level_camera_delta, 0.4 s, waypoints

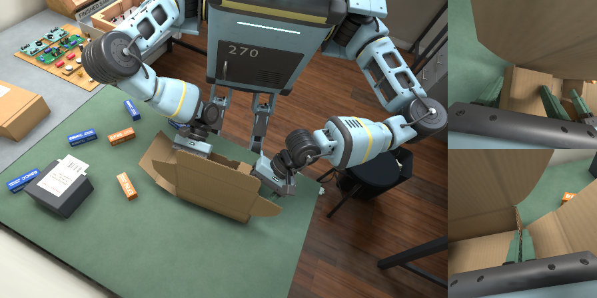R -41 727 394, -25 58 -78, -95 1 31, 2. L 159 682 316, -45 85 -28, -86 -33 38, 72. Base. Camera 777, 10 82 57, 99 -12 0

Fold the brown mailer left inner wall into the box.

R498506499496500502498 L497538501500500499472 B500500500
